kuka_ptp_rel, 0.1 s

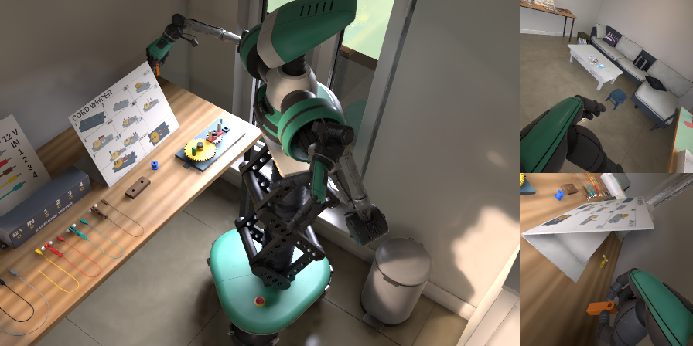R joints -17 54 40 66 94 -71 -93, 333 -665 149, 23 -17 -96, 77 63 7, 5, tips 18 32 106, 18 59 108, 7 45 63, -10 43 56, -22 42 51. L joints -27 54 102 144 66 -115 107, 221 502 569, 85 -1 -53, 8 -98 15, 96, tips 15 12 123, 21 -106 124, 4 -106 125, -13 -107 122, -28 -104 102. Torso joints 342. Base. Camera 621 1323 1613, -26 -65 -72, -95 30 8

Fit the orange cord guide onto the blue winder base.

R: PTP_REL {A1 -3.43, A2 -1.57, A3 2.60, A4 4.40, A5 0.68, A6 -4.28, A7 -2.43}
R: GRIP(0.0)
R: SET_thumb({thumb_x 0.0, thumb_y 1.0, thumb_z -0.9})
R: SET_index({index_x 0.7, index_y -1.2, index_z -0.9})
L: PTP_REL {A1 0.03, A2 -0.06, A3 0.05, A4 -0.02, A5 0.02, A6 0.00, A7 -0.08}
